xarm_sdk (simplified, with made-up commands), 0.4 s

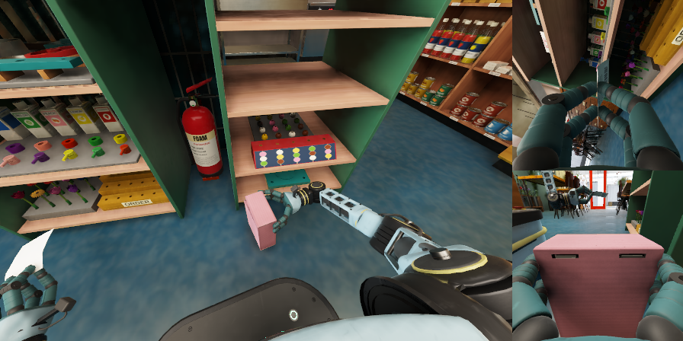R 442 -182 186, 0 100 -8, 100 0 1, 112, tips 19 -74 125, 19 77 124, -19 77 124, -19 -75 125. L 394 423 317, 95 27 17, 22 -15 -96, 0, tips 19 5 131, 19 -6 130, -19 -5 130, -19 7 130. Base. Head -20 45. Camera 127 -27 752, 67 -24 -71, -34 -94 0
right.set_servo_cartesian([442.2, -182.2, 185.9, 175.2, -85.1, 95.0])
right.set_gripper_position(850)
right.move_thumb(19.2, -74.3, 125.0)
right.move_index(18.6, 77.0, 123.8)
right.move_middle(-18.6, 76.7, 124.0)
right.move_ring(-18.6, -74.7, 125.4)
left.set_servo_cartesian([394.5, 422.9, 317.5, -79.9, -11.7, -76.3])
left.set_gripper_position(0)
left.move_thumb(18.5, 5.3, 130.6)
left.move_index(18.6, -6.2, 130.1)
left.move_middle(-18.6, -4.9, 130.2)
left.move_ring(-18.6, 6.6, 129.9)
base.move(0.0, 0.0, 0.0)
head.move(-19.7, 45.0)

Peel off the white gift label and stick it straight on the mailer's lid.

right.set_servo_cartesian([441.0, -195.1, 179.3, 156.5, -89.7, 113.7])
right.move_thumb(18.9, -60.1, 130.3)
right.move_index(18.6, 50.5, 132.9)
right.move_middle(-18.6, 50.9, 132.9)
right.move_ring(-18.6, -47.9, 133.5)
left.set_servo_cartesian([394.4, 422.9, 317.6, -79.9, -11.7, -76.3])
left.move_thumb(18.5, -2.8, 126.5)
left.move_index(18.6, 8.1, 122.7)
left.move_middle(-18.6, 8.5, 122.4)
left.move_ring(-18.6, -7.1, 122.2)
base.move(0.2, 0.0, 0.0)
